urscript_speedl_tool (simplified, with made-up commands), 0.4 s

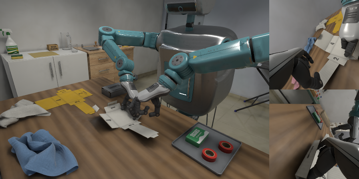R -14 394 629, -24 96 -18, 57 -1 -82, 56, tips 13 -3 124, 15 94 125, 6 44 73. L 43 325 483, -6 99 -9, 96 8 26, 22, tips 17 -21 106, 17 -72 107, 6 -44 73. Base. Camera 408, 1 40 91, 100 -3 0

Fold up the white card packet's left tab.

right: speedl(in_tool([0.000, 0.000, 0.000, 0.00, 0.00, 0.00]), a=5)
right: rq_move(110)
right: set_thumb([0.000, 0.000, 0.000])
right: set_index([0.000, 0.000, 0.000])
right: set_middle([0.000, 0.000, 0.000])
left: speedl(in_tool([-0.037, 0.012, 0.001, 0.15, 0.16, 0.63]), a=5)
left: rq_move(209)
left: set_thumb([0.000, -0.001, 0.000])
left: set_index([0.000, 0.002, 0.000])
left: set_middle([0.000, 0.002, -0.001])
set_base([0.000, 0.000, 0.000])
